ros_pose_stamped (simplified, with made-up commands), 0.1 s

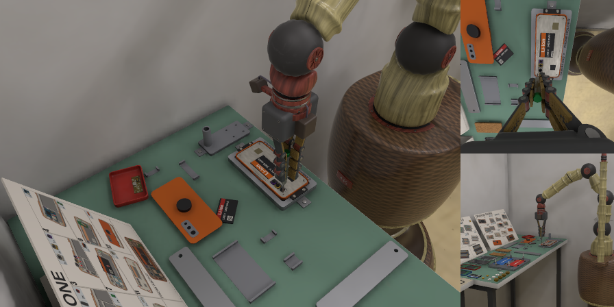R 494 88 949, 0 -1 -100, -98 -19 1, 10. Base. Camera 843 512 1567, -33 -61 -72, -86 51 -4
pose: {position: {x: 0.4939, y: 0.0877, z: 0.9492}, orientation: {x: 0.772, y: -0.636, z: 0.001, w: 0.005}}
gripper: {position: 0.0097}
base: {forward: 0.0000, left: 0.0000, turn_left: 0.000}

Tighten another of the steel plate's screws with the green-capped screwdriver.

pose: {position: {x: 0.4930, y: 0.0877, z: 0.9457}, orientation: {x: 0.857, y: -0.514, z: 0.003, w: 0.001}}
gripper: {position: 0.0000}
base: {forward: 0.0001, left: -0.0002, turn_left: 0.000}
